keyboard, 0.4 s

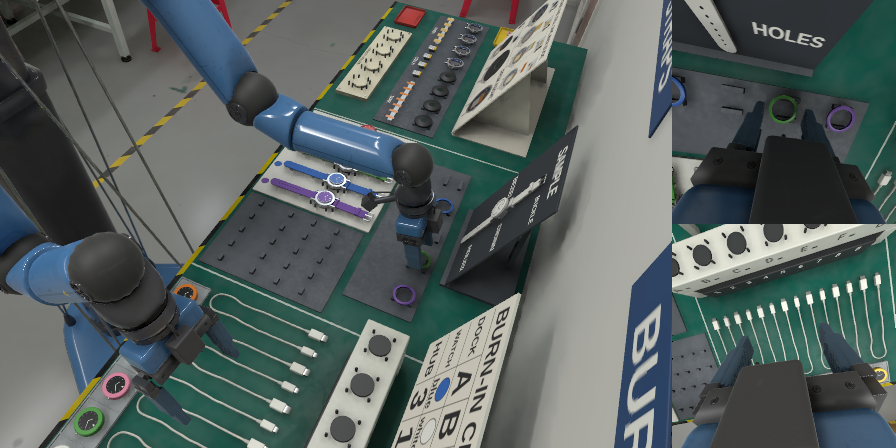R -161 667 267, 33 92 -19, -50 0 -87, 94. L 190 821 599, 21 97 -10, -42 0 -91, 53. Camera 858, 2 78 63, 100 -2 0

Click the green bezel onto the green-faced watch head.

L> a1 f15
